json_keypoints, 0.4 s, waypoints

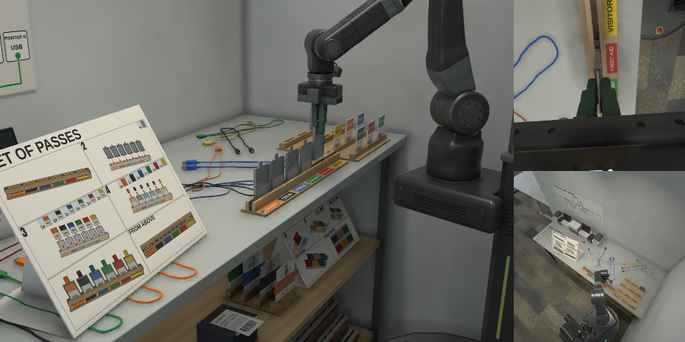R 310 278 1024, 0 0 -100, -96 -28 0, 6. Base. Camera -723 1481 1413, 69 -65 -31, -69 -73 0
{"arm": {"points": [310.6, 278.1, 1144.4, 322.9, 281.8, 1024.4, 298.0, 274.7, 1024.4]}, "base": [0.0, 0.0, 0.000]}

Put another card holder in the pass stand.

{"arm": {"points": [311.9, 277.0, 1132.1, 320.6, 280.5, 1012.1, 301.4, 275.0, 1012.2]}}
